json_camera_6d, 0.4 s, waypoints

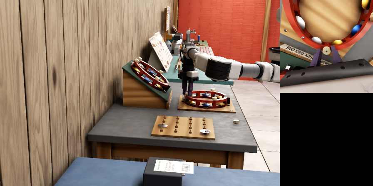R 247 0 1816, -2 97 24, 54 21 -81, 32. Base. Camera 490, 1 -97 -23
{"arm": {"position": [0.247, 0.000, 1.816], "rotation": [0.841, -0.116, 0.528, 0.541, 0.211, -0.814], "gripper": 0.032}, "base": [0.000, 0.000, 0.000]}

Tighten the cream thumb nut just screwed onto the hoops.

{"arm": {"position": [0.247, -0.001, 1.815], "rotation": [0.093, -0.238, 0.967, 0.996, 0.038, -0.086], "gripper": 0.032}, "base": [0.000, 0.000, 0.000]}
